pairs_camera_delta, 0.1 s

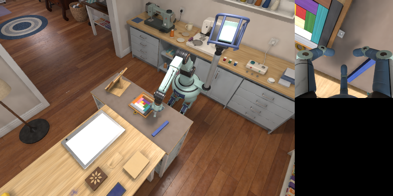R 72 124 1422, -9 56 82, 74 59 -33, 50, tips 0 -33 134, 28 17 134, -28 17 134. Base. Camera 2126, 0 -62 -79

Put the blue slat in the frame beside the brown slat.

position x=+26 y=+50 z=-36 rotation rx=-2.3 ry=+2.9 rz=-0.4 grip=+1 thumb thumb_x=+0 thumb_y=-1 thumb_z=+0 index index_x=+0 index_y=+1 index_z=+0 middle middle_x=+0 middle_y=+1 middle_z=+0
